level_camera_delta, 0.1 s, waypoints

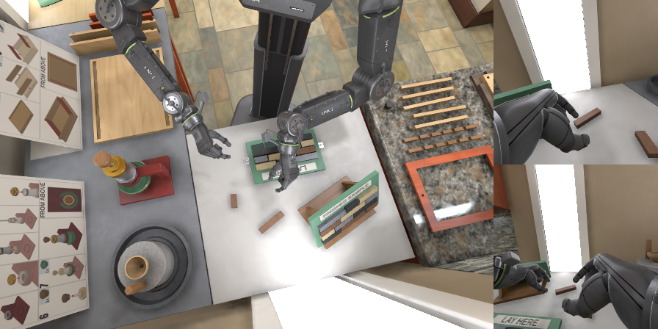R -59 759 270, 79 59 -19, -1 -31 -95, 19, tips 12 17 104, 13 62 105, 5 37 62, -9 34 56, -18 33 50. L 87 829 181, -43 82 -37, -44 17 88, 19, tips 13 -17 105, 12 -61 105, 6 -36 62, -9 -34 56, -18 -33 50. Base. Camera 938, 0 96 28, 100 0 0

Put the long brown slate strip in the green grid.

R500500500500500500501t500500500i500501500m501500499r500500500l501500500 L508533438504487510501t500499500i500499500m500499500r500500500l501500499 B500500499
